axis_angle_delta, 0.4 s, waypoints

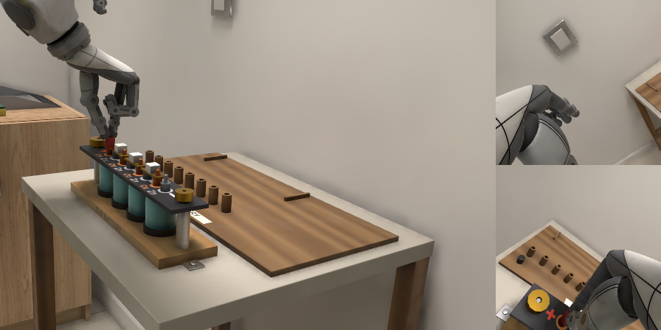R 472 -9 123, 4 0 -100, 100 -1 4, 0, tips 17 42 134, 18 55 136, 7 47 80, -11 43 71. L 538 343 305, 0 0 -100, -100 0 0, 104, tips 9 10 133, 25 -112 135, 6 -113 135, -11 -113 131. Base. Camera 111 -868 343, 58 76 -28, 81 -59 7

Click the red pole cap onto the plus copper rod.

right position: 0.0 -0.1 -1.2; rotation: -0.46 0.89 0.01 0.4; gripper: 0.1; thumb: 0.2 2.3 -0.9; index: 0.4 -2.6 -1.2; middle: 0.0 0.0 -0.5; ring: 0.0 0.1 -0.5
left position: 0.1 0.0 0.0; rotation: 0.43 0.90 -0.04 0.1
base: 0.0 0.0 0.0
